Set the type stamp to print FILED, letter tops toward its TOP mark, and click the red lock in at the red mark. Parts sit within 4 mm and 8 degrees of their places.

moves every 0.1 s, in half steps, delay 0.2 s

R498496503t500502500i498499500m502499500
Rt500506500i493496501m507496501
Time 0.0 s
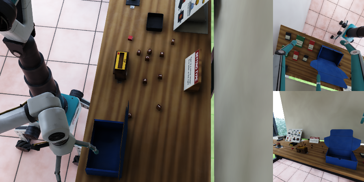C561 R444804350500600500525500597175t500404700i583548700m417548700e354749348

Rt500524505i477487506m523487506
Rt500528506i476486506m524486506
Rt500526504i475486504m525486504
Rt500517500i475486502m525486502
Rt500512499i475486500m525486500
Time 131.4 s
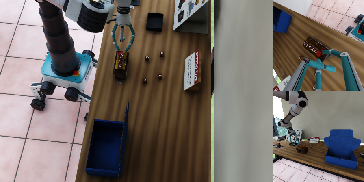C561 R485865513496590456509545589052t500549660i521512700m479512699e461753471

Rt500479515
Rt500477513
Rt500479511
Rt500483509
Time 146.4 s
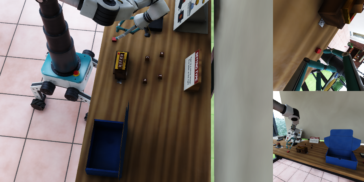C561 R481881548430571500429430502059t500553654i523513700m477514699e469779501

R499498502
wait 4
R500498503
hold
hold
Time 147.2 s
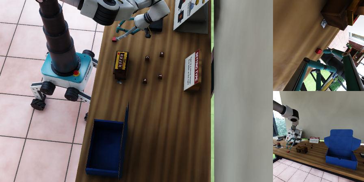C561 R480882548429571500429429500059t500553654i523513700m477514699e469780502

hold
R493512500
R487524498500502500500
R482534497500504500500
R481534499
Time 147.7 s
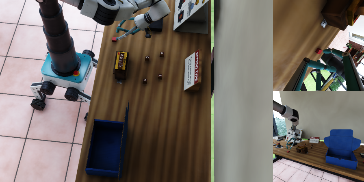C561 R481882548429571500429429500059t500553654i523513700m477514699e469781503

R484528501
R489520502
R493512502
hold
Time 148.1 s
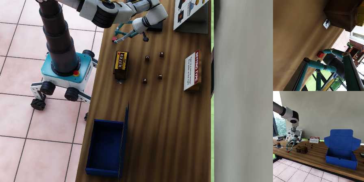C561 R478888547429571501429429501059t500553654i523513700m477514699e467785502

hold
hold
Ri492495500m508495500
hold
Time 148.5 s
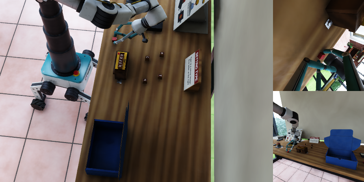C561 R477890547429571501429429501059t500553654i523513700m477514699e467786503

hold
Ri498499500
Ri497499500m503499500
Ri496499499m504498499
Ri495499499m505497499
hold
Ri494499498m506497498
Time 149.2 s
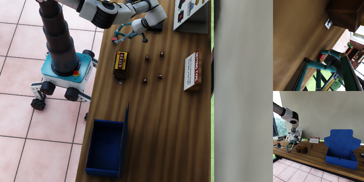C561 R477890547429571501429429501048t500553654i516509700m484509700e467786503

Rm506498498
hold
hold
R501478496491504496500
R501458488477510491500e512454474
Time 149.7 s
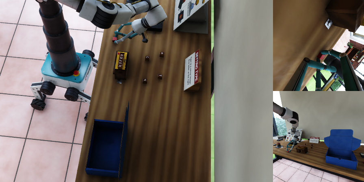C561 R477890547429571501429429501047t500553654i516509699m484508700e467786503

R504438478459520485500e516426465
R502434467444530479500e518414466
R504434461431536472500e516408475
R505440456426542468500e517408487
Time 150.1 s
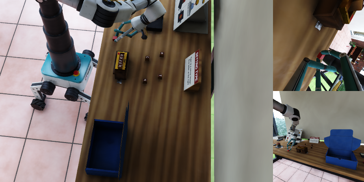C561 R478883544434575495426435517046t500553654i516509699m484508699e468779499

R505444456426544463500
R507448456428544460500
R506452458430544456500
R506456455433546453500
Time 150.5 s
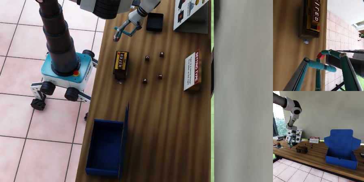C561 R480874535446581476425467557046t500553654i516509699m484508699e471763495

R506460455433546449500e504450508
R506462455436546446500e502464507
R503464455438544442500e502476507
R506466455442542440500
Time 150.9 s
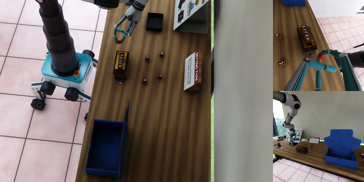C561 R483866526460581456441514580046t500553654i516509699m484508699e473751497

R505474459448538442500e502494507
R506480465455534447500
R503490472466526458500
R503498480476518468500
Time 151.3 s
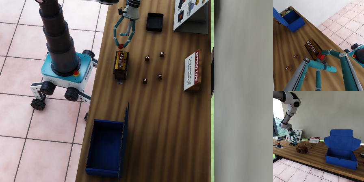C561 R485861517475574438473556578046t500553654i516509699m484508699e473747498

R500500490487510481500
hold
hold
hold
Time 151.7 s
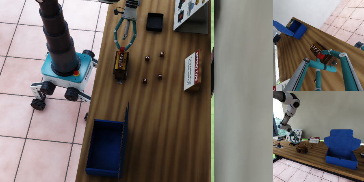C561 R486860512481570431493569572046t500553654i516509699m484508699e473747500

hold
R499508502499500502500
R499516502
R498520499
R498516499
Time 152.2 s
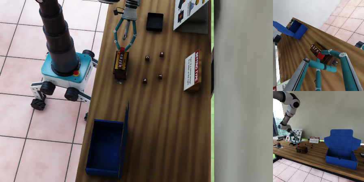C561 R486861512481569431493570571046t500553654i516509699m484508699e473747500

R497510498
R498506496
R498504499
R500504500
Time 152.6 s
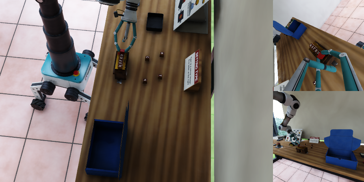C561 R486864512480569430493570571046t500553654i516509699m484508699e474750501

R500504503
R500502503
R500500503500500497500
R502500501499500494500
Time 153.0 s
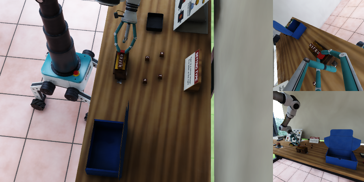C561 R486865511480569430493570571046t500553654i516509699m484508699e474751501

R499500502498500489500
R496502502498500486500e497510488
R492502504497500483500e494514481
R490504503499500482500e492520474
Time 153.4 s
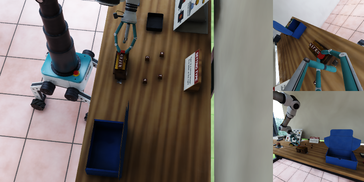C561 R486866511483569430495570571046t500553654i516508699m485508699e474751501

R490504503499500482500
R490506503499500484500
hold
hold
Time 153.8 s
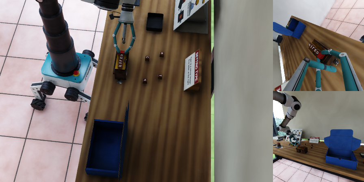C561 R485866511490570430503571570046t500553654i516508699m485508699e473753497

hold
hold
R498500503
R498502503498500499500
hold
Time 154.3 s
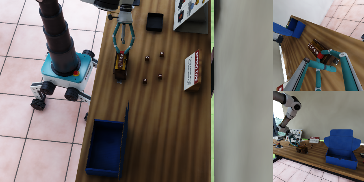C561 R485867511492570429505571570046t500553654i516508699m484508699e472754497

R499500502
hold
hold
Ri504502500m493504500
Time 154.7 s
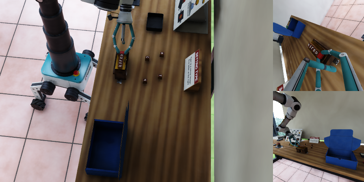C561 R485868511492570429505571570046t500553654i516508699m484508699e473754498

Ri505503500m489506500
Ri506504500m488507500
Ri501501500m494504500
Ri498499500m499503501
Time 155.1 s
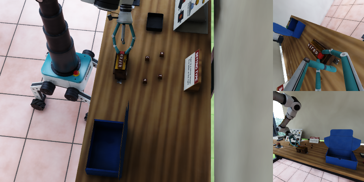C561 R485868511492570429505571570054t500553654i519510699m478510699e473754497

Ri496497500m505502502
Ri497498500m509500503
Ri499500500m513500503
Rm512500501
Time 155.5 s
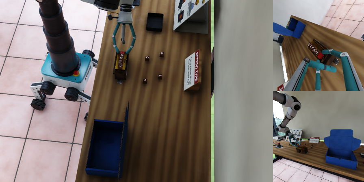C561 R485867511493570429505571570054t500553654i518510699m476511699e473754497

Rm507502499
Rm501504497
Ri498500500m492507497
Ri497500500m491505497
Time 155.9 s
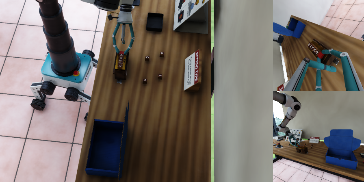C561 R485867511493570429505571570048t500553654i519510699m487509701e473754497

Ri496500500m488503497
Ri499500500m488502499
Ri501500500m492499502
Ri503500500m503496504
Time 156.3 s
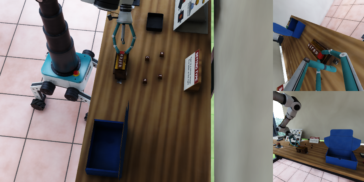C561 R485868511492570429505571570053t500553654i516510699m476512696e473754497

R499494502511500498500i502500500m508497503
R498486503532500496500m508499501e469486410
R499478502549502494500i500501500m509501499e446484367
R499476502553502492500m513501498e435482358
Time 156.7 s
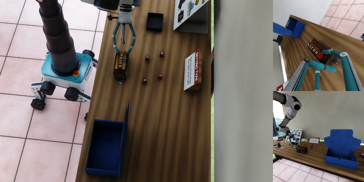C561 R485868512493572431506569572054t500553654i519509700m476510700e472754497

R502478501542502494500m504500499
Rm498500500
R501492506508500499500i501501500m495500501
hold
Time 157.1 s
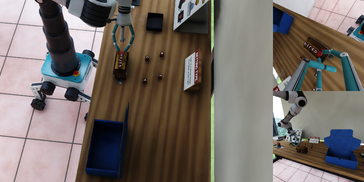C561 R485866513495589454508546588049t500553654i518510700m485511699e463751475

hold
hold
R499498502500500500500t500491512i508505500m492505500
Rt500483519
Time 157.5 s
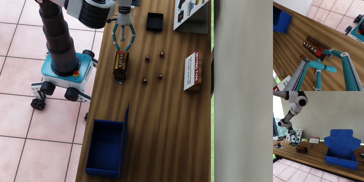C561 R485865514495590456508544589052t500553654i519511700m481511700e462750473

Rt500482518
Rt500480517
Rt500479515
Rt500478514
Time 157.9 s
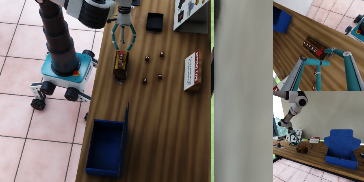C561 R485865513495590456508544589052t500535675i527516700m474516700e462750473

Rt500476513
Rt500480510
Rt500486507
hold
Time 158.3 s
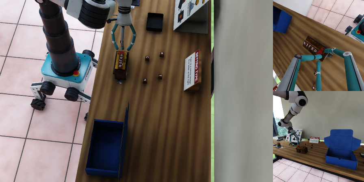C561 R485865513495590456508544589031t500504695i527516700m473516700e462750473

hold
hold
R496506505
R495514504
R495518504
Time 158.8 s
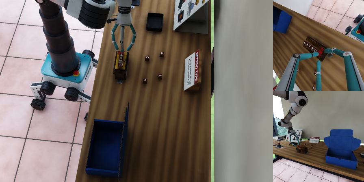C561 R485865513495590456508544589033t500494699i527516700m473516700e462750473

R496518502
R498516503
R496522502
R496526499t500504500
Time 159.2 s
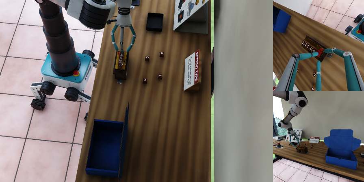C561 R485867514496590456509544589034t500492700i527516700m473516700e462752474

R496530499t500507499
R495534496t500511499
R495538496504498501500t500514499
R495540496t500513499
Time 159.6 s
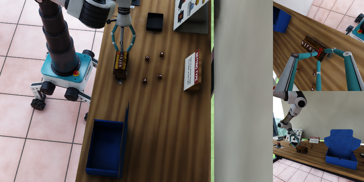C561 R485868514496589454509546589036t500490700i527516700m473516700e463753474

R494542495t500514499
R495544494t500516498
Rt500517497
Rt500519495
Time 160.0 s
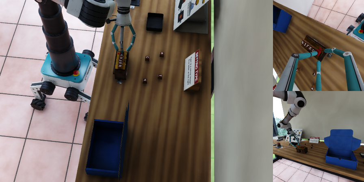C561 R485868514497588453508547588037t500489701i527516700m473516700e463753475

Rt500521494
Rt500521493
hold
Rt500518495
